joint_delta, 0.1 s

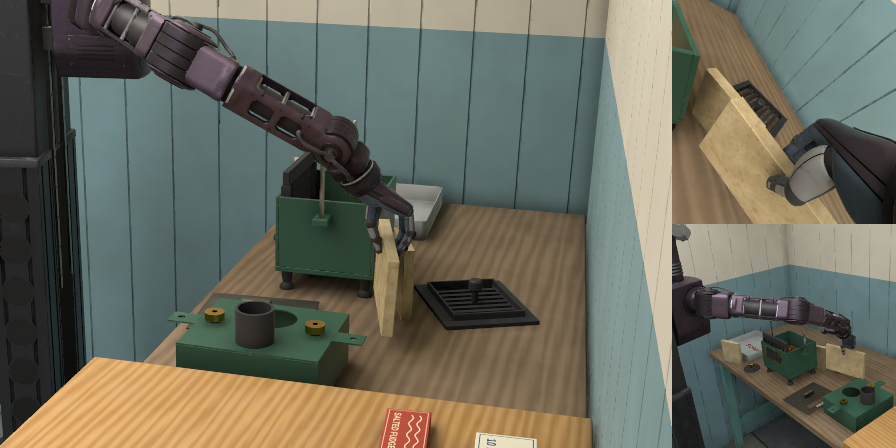R joints 78 57 -109 59 120 -28 -32, 577 -395 151, -1 0 -100, 96 29 -1, 12, tips 14 27 104, 15 53 105, 4 51 105, -10 47 103, -23 49 92. Torso joints 711. Base. Camera 516 -1966 683, -1 95 -30, 100 2 3

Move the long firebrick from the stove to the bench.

R487494504492507508491488t499529487i501483493m500492496r500495498l500500500 T501 B500500500
